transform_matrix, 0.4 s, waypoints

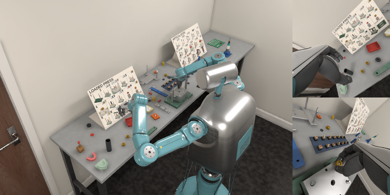R 525 -308 88, 1 1 -100, 42 -91 0, 14, tips 15 34 123, 24 63 125, 6 62 124. L 430 351 296, 0 0 -100, -100 -1 0, 63, tips 15 -7 125, 21 -85 125, 4 -86 125. Base. Camera -389 1125 1388, 50 -57 -64, -75 -66 0
right matrix: 0.906 0.423 0.005 0.525 0.423 -0.906 0.006 -0.308 0.007 -0.004 -1.000 0.088; gripper: 0.014; thumb: 0.015 0.034 0.123; index: 0.024 0.063 0.125; middle: 0.006 0.062 0.124
left matrix: 0.010 -1.000 0.002 0.430 -1.000 -0.010 -0.004 0.351 0.004 -0.002 -1.000 0.296; gripper: 0.063; thumb: 0.015 -0.007 0.125; index: 0.021 -0.085 0.125; middle: 0.004 -0.086 0.125
base: 0.000 0.000 0.000

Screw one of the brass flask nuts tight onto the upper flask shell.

right matrix: 0.993 0.117 0.003 0.526 0.117 -0.993 0.002 -0.308 0.003 -0.001 -1.000 0.088; gripper: 0.016; thumb: 0.015 0.032 0.123; index: 0.024 0.064 0.125; middle: 0.006 0.064 0.125
left matrix: 0.009 -1.000 0.003 0.430 -1.000 -0.009 -0.005 0.351 0.005 -0.003 -1.000 0.297; gripper: 0.064; thumb: 0.015 -0.008 0.125; index: 0.021 -0.086 0.125
